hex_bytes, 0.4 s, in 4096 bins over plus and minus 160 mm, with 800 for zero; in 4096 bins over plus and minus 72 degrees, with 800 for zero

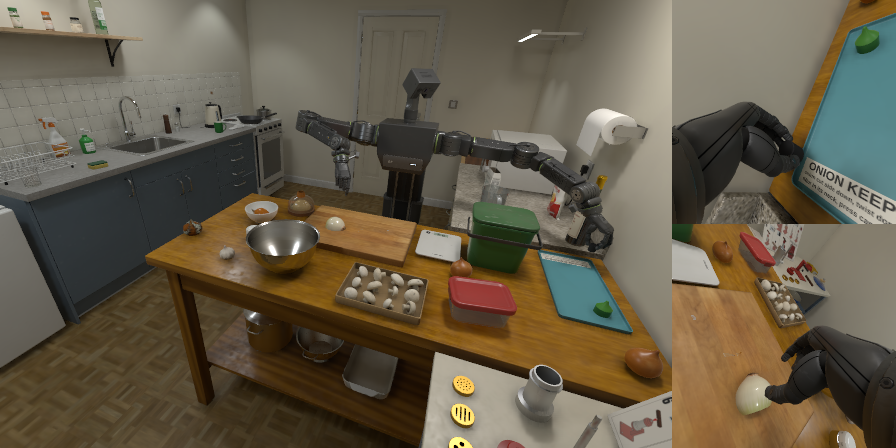R 56 499 1283, 0 100 0, 16 0 -99, 26, tips 13 13 105, 12 65 105, 5 36 62, -9 34 55, -18 32 50. L 986 589 1043, 0 100 0, -56 1 83, 19, tips 13 -22 104, 18 -52 106, 3 -54 105, -11 -47 102, -23 -49 92. Base. Camera 693, 2 46 89, 100 -3 0

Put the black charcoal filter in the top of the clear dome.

800800800800800800AF88008008008008008008008008008008008008008008007F67FB47E800800800F328027CC7EF7F381F7F1800800800800800800800800800800800800
